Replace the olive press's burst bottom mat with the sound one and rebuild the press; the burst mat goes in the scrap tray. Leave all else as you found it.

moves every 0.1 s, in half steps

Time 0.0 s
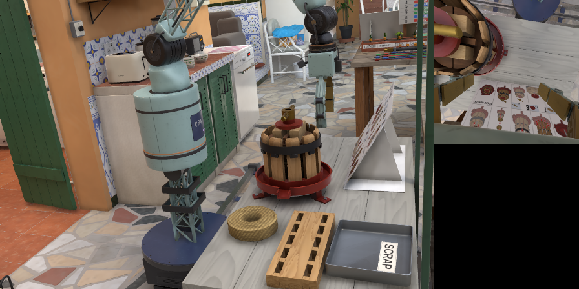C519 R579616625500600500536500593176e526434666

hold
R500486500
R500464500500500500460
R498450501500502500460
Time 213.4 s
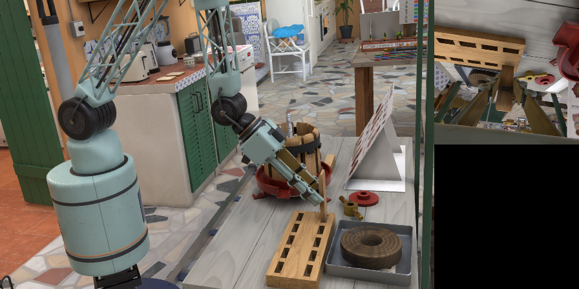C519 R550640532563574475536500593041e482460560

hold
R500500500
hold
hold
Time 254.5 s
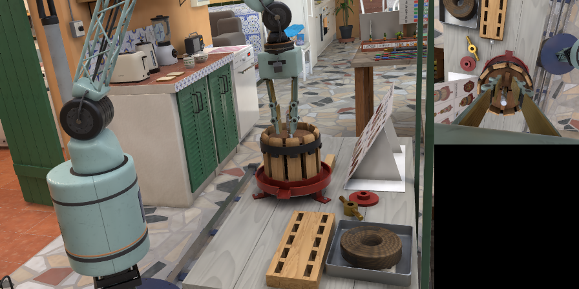C519 R540603589501600500407501536038e456436596

R515392517
R524406528
R537434542
R548466555
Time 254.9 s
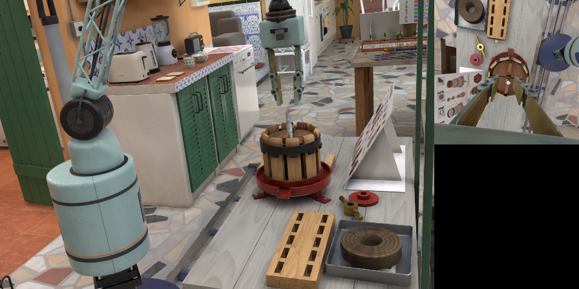C519 R545582595501600499407501536043e447431599

R559504565
R568538574
R570562578
R567576577
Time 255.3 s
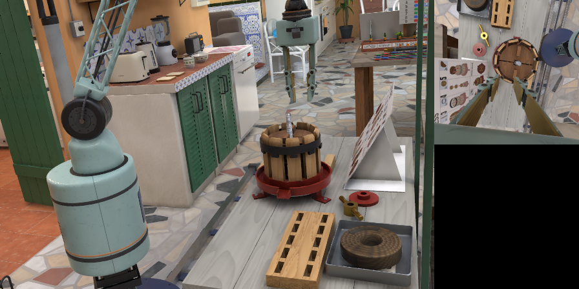C519 R559588610499600499407499536043e461439606

R564586571
R561594569
R557598564
R553600561
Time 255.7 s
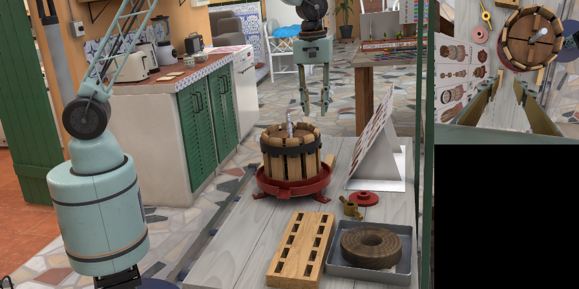C519 R572608626498600498407498536043e480452615

R550604556
R547606553
R543606548
R534600539
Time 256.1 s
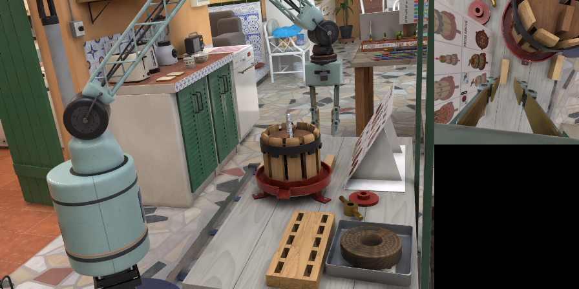C519 R582630637498600499407498536043e497468623

R524582528
R514560516
R504534505
R500516500
